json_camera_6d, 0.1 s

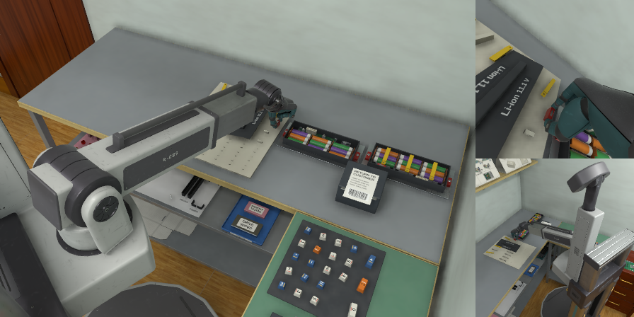R 138 -126 1470, 1 68 73, 57 -61 55, 6, tips 15 28 122, 16 65 123, 7 33 73, -8 29 66, -17 31 59. Base. Camera 1030, -2 -68 -73
{"arm": {"position": [0.138, -0.126, 1.470], "rotation": [-0.821, -0.410, 0.398, 0.571, -0.607, 0.553], "gripper": 0.006, "thumb": [0.015, 0.028, 0.122], "index": [0.016, 0.065, 0.123], "middle": [0.007, 0.033, 0.073], "ring": [-0.008, 0.029, 0.066], "little": [-0.017, 0.031, 0.059]}, "base": [0.000, 0.000, 0.000]}

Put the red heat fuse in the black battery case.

{"arm": {"position": [0.146, -0.139, 1.456], "rotation": [-0.798, -0.433, 0.419, 0.603, -0.588, 0.540], "gripper": 0.000, "thumb": [0.016, 0.036, 0.120], "index": [0.016, 0.059, 0.122], "middle": [0.006, 0.032, 0.072], "ring": [-0.008, 0.029, 0.064], "little": [-0.016, 0.031, 0.060]}, "base": [0.000, 0.000, 0.000]}
